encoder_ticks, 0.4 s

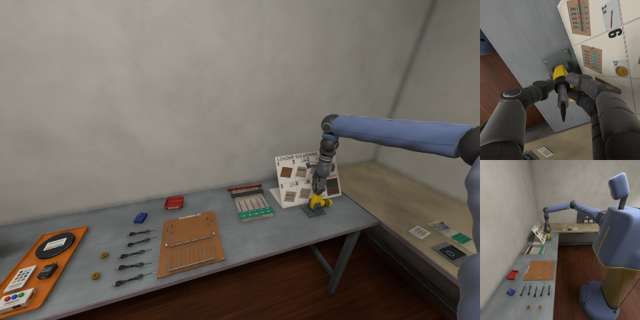R joints 110 63 -116 84 -82 10 138, 765 -640 951, 0 1 -100, 88 -47 0, 18, tips 0 -20 177, 15 20 178, -15 22 178. Torso joints 677. Base. Head -16 27. Camera 144 -34 1522, 86 -24 -46, -27 -96 0
3297,2766,726,3007,1112,2156,3617,18,0,-20,177,15,20,178,-15,22,178,677,0,0,2048,1868,2354

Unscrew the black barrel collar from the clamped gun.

3317,2762,692,3005,1126,2170,3094,2,0,-8,172,15,12,175,-15,13,175,677,0,0,2048,1868,2353
